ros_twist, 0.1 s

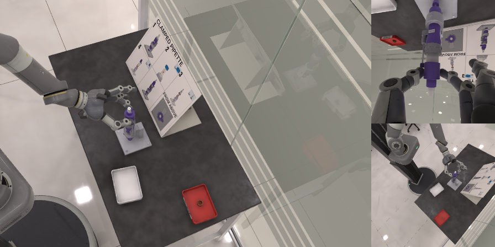R 590 -18 222, 65 -56 -51, 65 76 -1, 33, tips 0 -32 175, 30 93 177, 0 24 178, -30 93 177. Camera 128 -599 1555, 39 27 -88, 72 -69 11

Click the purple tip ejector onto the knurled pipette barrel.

twist: {linear: {x: 0.000, y: 0.001, z: -0.013}, angular: {x: 0.00, y: 0.00, z: 0.00}}
gripper: {position: 0.018}
thumb: {thumb_x: 0.000, thumb_y: 0.000, thumb_z: 0.000}
index: {index_x: 0.000, index_y: 0.000, index_z: 0.000}
middle: {middle_x: 0.000, middle_y: 0.000, middle_z: 0.000}
ring: {ring_x: 0.000, ring_y: 0.000, ring_z: 0.000}
